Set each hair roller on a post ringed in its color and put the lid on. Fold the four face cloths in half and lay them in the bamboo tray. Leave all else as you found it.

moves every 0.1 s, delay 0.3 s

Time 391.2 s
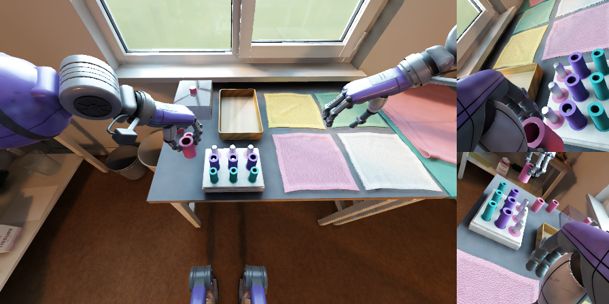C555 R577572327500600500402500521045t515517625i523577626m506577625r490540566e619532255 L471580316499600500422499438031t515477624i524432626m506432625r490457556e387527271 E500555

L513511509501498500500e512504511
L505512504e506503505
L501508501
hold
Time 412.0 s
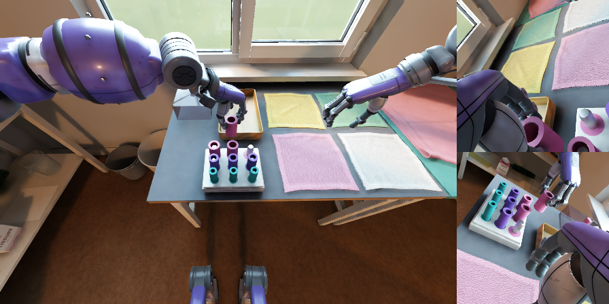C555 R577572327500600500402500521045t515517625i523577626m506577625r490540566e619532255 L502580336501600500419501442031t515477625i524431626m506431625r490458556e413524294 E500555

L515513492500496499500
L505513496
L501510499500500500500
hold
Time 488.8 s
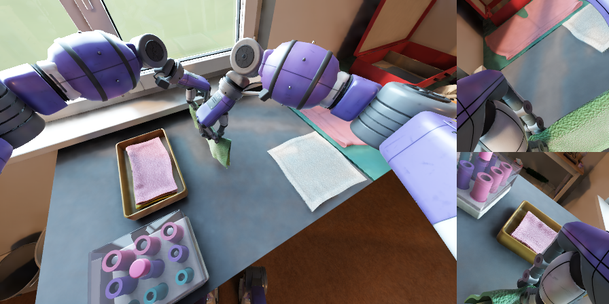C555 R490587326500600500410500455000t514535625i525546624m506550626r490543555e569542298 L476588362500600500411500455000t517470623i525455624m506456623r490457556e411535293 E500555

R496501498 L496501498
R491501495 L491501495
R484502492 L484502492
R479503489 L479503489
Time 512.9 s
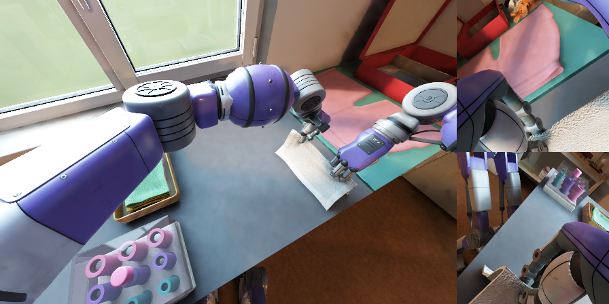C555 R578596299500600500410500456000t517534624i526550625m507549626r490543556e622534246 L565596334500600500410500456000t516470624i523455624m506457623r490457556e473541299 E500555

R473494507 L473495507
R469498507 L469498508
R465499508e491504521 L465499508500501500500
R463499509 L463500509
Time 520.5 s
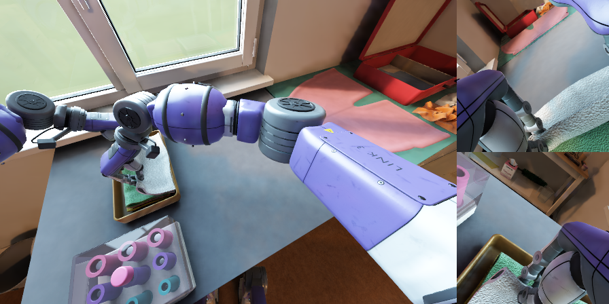C555 R433599298500600501409500459000t518535625i527549625m507549626r490543556e526548297 L421599333519598509411521459000t516470624i523455624m506456624r490457556e378539252 E500555

R492506496 L491506496501500496500
R493505497 L493505497502500497500
R496503498 L496502498
L498501499
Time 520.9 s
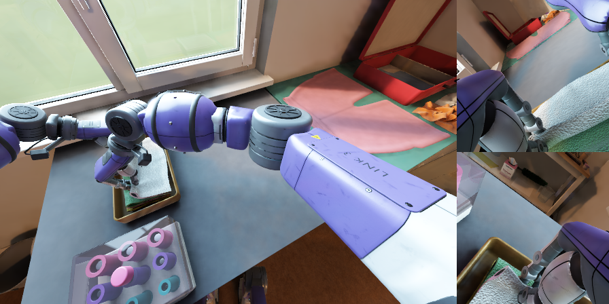C555 R427603296500600501409500459000t518535625i527549625m507549626r490543556e521549295 L415602330526596512413529460000t516470624i523455624m506456624r490457556e378540249 E500555

hold
hold
hold
hold
hold
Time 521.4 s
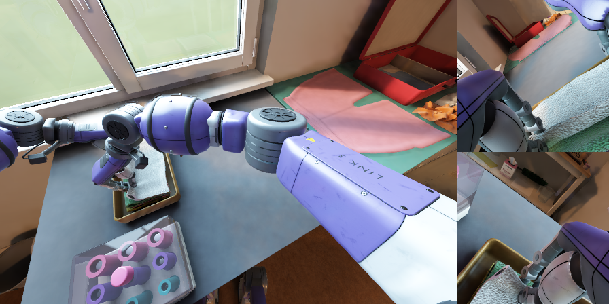C555 R426604295499600501409500459000t518535625i527549625m507549626r490543556e519550294 L414603330528595513414531460000t516470624i523455624m506456624r490457556e377541248 E500555

Rt500526490i493490496m498489493r500500501 Lt501477492i497507496m499506495r500501501
Rt499511496i496502499m500502497r500498505 Lt500489497i500494500m500493499r500502505
Rt498496499i499512500m500516500r500497507 Lt499500500i500483502m500484501r500503507
Rt497492500i500514500m499516500r500499505 Lt498505501i500480502m500480501r500501505
Rt497490500i499515499m498514499r500499506 Lt498508502i499484500m500482502r500501505
Ri499507499m499506499 Lt499504501i500494499m500492501
Rt500498500i500502500m499501500 Lm500499500
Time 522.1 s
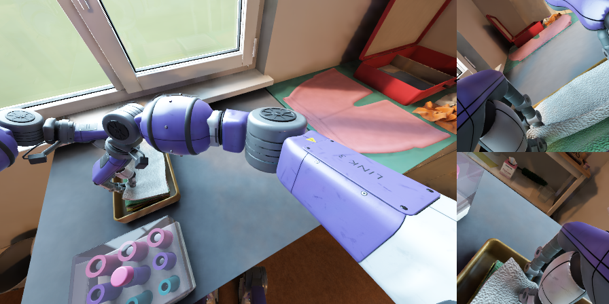C555 R426604295499600501409500459004t517536624i524555626m508555625r490541561e519550294 L414603330528595513414531460004t516466623i524447625m506448624r490459561e377541248 E500555

Ri500499500 Li500501500r500500501
Rt500501500 Lm500501500
Rt500501500i500499500
hold
hold
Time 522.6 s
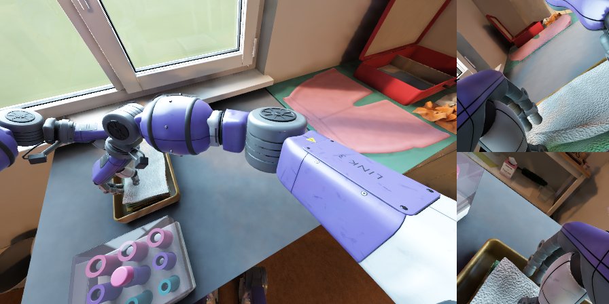C555 R426604295499600501409500459025t515527624i524567625m506567625r490540566e519550294 L414603330528595513414531460024t515473624i524433625m506433625r490460566e377541248 E500555

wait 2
R499499500 L498500499
R498498499 L494499497
R496496498 L489498495
R495496498 L487498494
R496495498 L487498493
R496495498 L487497493
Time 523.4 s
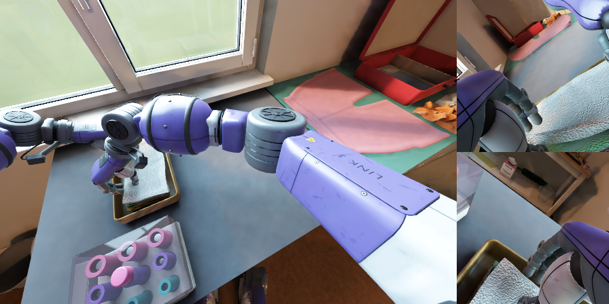C555 R425603295499600501409500459024t515527624i524566625m506567625r490540566e518550294 L413603329528595513414531460024t515473624i523433625m506434625r490460566e377541248 E500555

R496495498 L489495495499500502500
R497495499 L493493497498500504500
R499493499 L497490499497500505500
R500492499 L499489500497500506500
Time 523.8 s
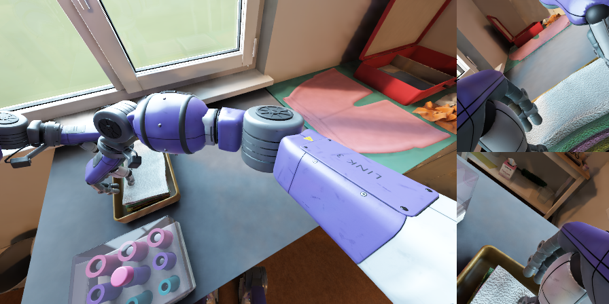C555 R423601294499600501409500459024t515527624i524566625m506567625r490540566e517549294 L407602326528595513414531460024t515473624i523433625m506434625r490460566e376539245 E500555

R500491500 L500488500497500507500
R500489500 L500488500496500507500
R500487500e500490503 L501488500496500507500
R500487500 L501488501497500507500
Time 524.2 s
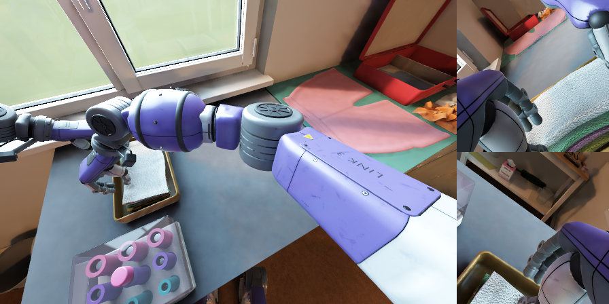C555 R423598294499600501409500459024t515527624i524566625m506567625r490540566e516547294 L405598325521597510412523459024t515473624i523433625m506434625r490460566e375536244 E500555

R500488500 L500488501497500507500
R500488500 L500488500496500507500
R500491500 L500490500497500506500
R500494500 L500493500498500505500
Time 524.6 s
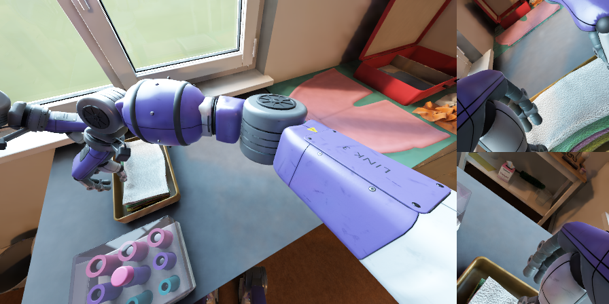C555 R423593294499600501409500459024t515527624i524566625m506567625r490540566e516544295 L405593325510599505410511458024t515473624i523433625m506434625r490460566e375534244 E500555

R500496500 L500496500499500503500
hold
hold
R504500502t500498500i500502500m500502500 L499499498t500501500i500499500m500499500
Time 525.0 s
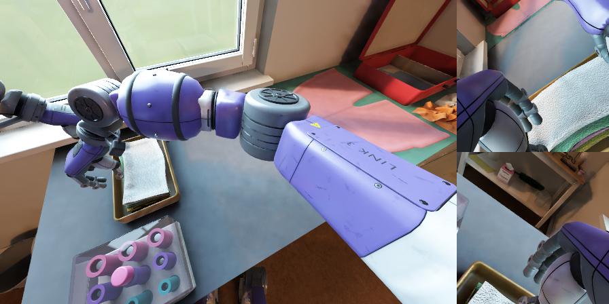C555 R423589294499600501409500459024t515527624i524566625m506567625r490540566e516542296 L404589325502600501409502458024t515473624i523433625m506434625r490460566e375533245 E500555

R509498505t500493500i500507500m500507500 L497498496t500507500i500493500m500493500
R515496508t500487500i500513500m500512500 L495496493t500513500i500488500m500488500
R521494510499501500500t500484500i500516500m500516500e521496509 L493494491t500516500i500484500m500484500
R528493513t500482500i500517500m500517500e529488512 L490493488500499500500t500517500i500483500m500483500
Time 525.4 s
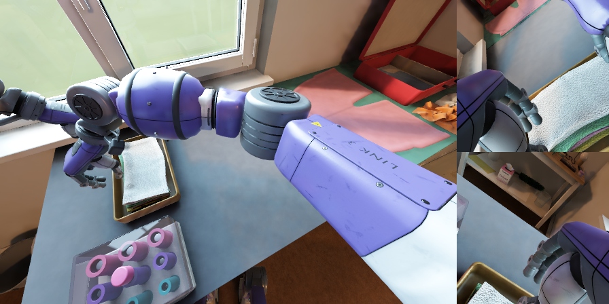C555 R423589294499600501409500459025t515527624i524567625m506567625r490540566e517542296 L404588325500600500409500458025t515473624i523433625m506433625r490460566e375533245 E500555

R534491516500501500500t500482500i500517500m500517500e533486512 L489491485t500518500i500483500m500483500
R538490518500502499500t501485501i500517500m500517500e536490510 L486489482499498500500t501517500i500484500m500483500
R539490518t500484499i500513500m500516500e536495507 L484488479t501516498i500488500m500484500
R540490519499501500500t500490498e537496505 L483487477500498500500
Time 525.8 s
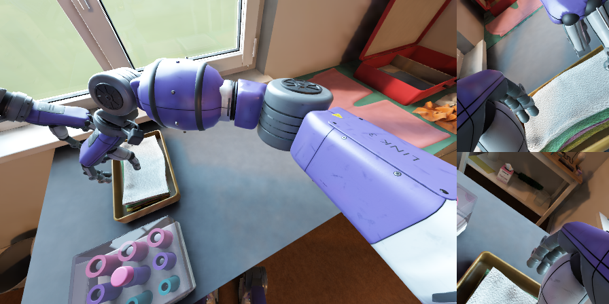C555 R431586297499600500409499459055t515512624i524582625m506582625r490540566e526539300 L401586322500600500409500458054t515487625i524418625m506419625r490460566e374530241 E500555

R539489518499501500500i500504499 L483486478i500495499
R540490519 L482486477499499500500
R539490518500501499500 L482487477499498499500
R539490518500502499500 L483487478e501491479
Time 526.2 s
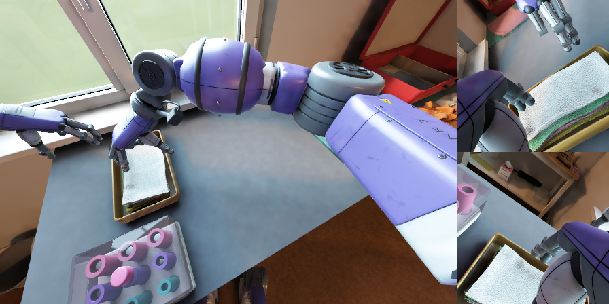C555 R449581306499600500408499462096t515489624i524603625m506605626r490540566e543536303 L394580312500600500411500455096t515510623i524397625m506395626r490460566e373524232 E500555

R539490518 L484488479500499500500e502493480
R538490519499501499500 L485488482500499500500e502493483
R535491517499502499500 L488490484499499500500e502494486
R530492515e519501495 L490492487
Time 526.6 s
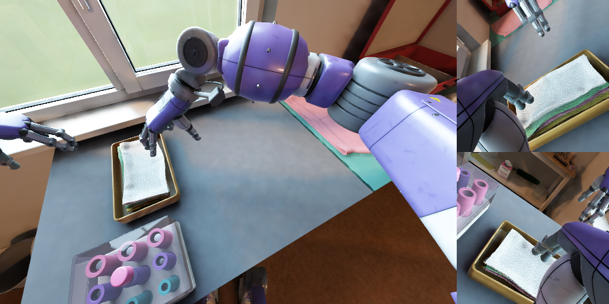C555 R467577314500600500407500464096t515488623i524606624m506606626r490540566e558535302 L386574302500600500412500453096t515512623i524394624m506394626r490460566e373519222 E500555

R525494511e515502496 L492495489500499500500
R517495508 L494496493
R511496506500501500500 L495497495
R506499503
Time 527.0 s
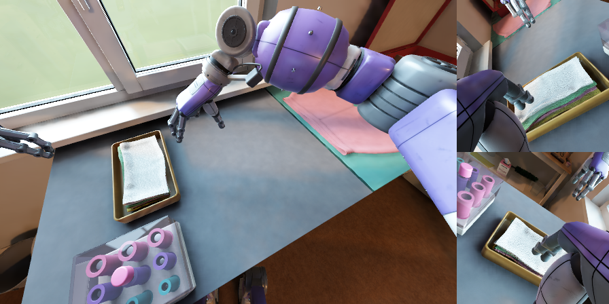C555 R482573321500600500406500466096t515488623i524606624m506606626r490540566e569534300 L381570295500600500413500452096t515512623i524394624m506394626r490460566e374516216 E500555

hold
L500500500
R499500500
hold
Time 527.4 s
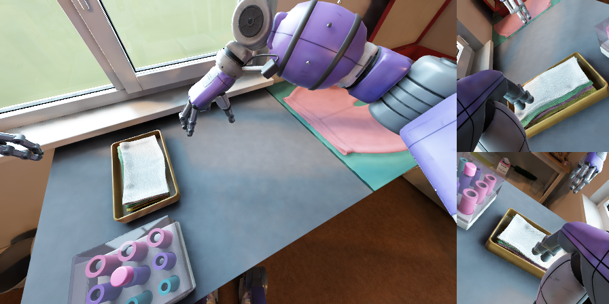C555 R488571324500600500406500466096t515488623i524606624m506606626r490540566e572534299 L379568293500600500413500451096t515512623i524394624m506394626r490460566e374515214 E500555

hold
hold
hold
hold
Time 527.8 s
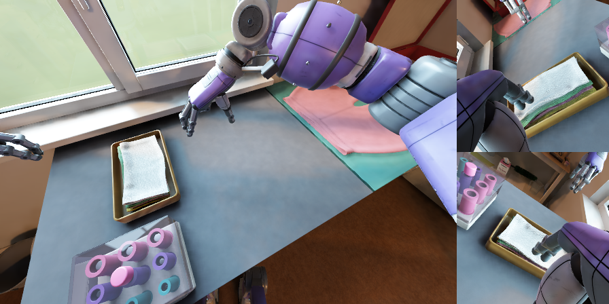C555 R488571324500600500406500466096t515488623i524606624m506606626r490540566e572534299 L379568293500600500413500451096t515512623i524394624m506394626r490460566e374515214 E500555

hold
hold
hold
hold
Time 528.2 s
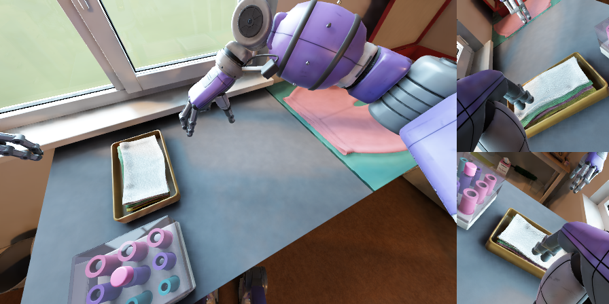C555 R488571324500600500406500466096t515488623i524606624m506606626r490540566e572534299 L379568293500600500413500451096t515512623i524394624m506394626r490460566e374515214 E500555

hold
hold
hold
hold
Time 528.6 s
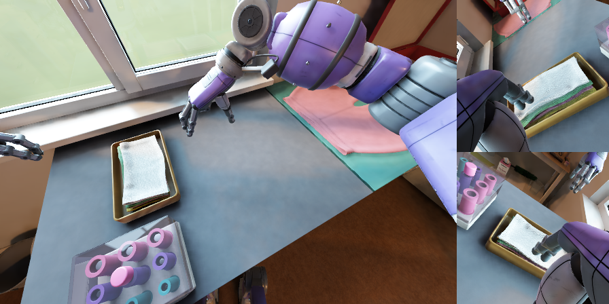C555 R488571324500600500406500466096t515488623i524606624m506606626r490540566e572534299 L379568293500600500413500451096t515512623i524394624m506394626r490460566e374515214 E500555

done
